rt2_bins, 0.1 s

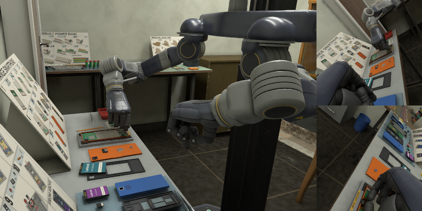R 412 -57 23, 0 -1 -100, -1 100 -1, 0, tips 18 38 104, 19 56 106, 6 43 73, -10 40 66, -21 40 59. L 367 314 139, 12 -32 -94, -33 88 -34, 0, tips 21 -44 80, 17 -48 124, 6 -44 75, -10 -40 66, -22 -39 60. Base. Camera 611 757 380, -36 -88 -30, -93 36 3

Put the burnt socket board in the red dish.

0 128 128 128 128 128 128 253 128 128 128 128 128 128 128 128 128 128 128 128 128 128 128 128 128 128 128 128 128 255 128 128 128 128 128 128 128 128 128 128 128 128 128 128 128 128 128 128
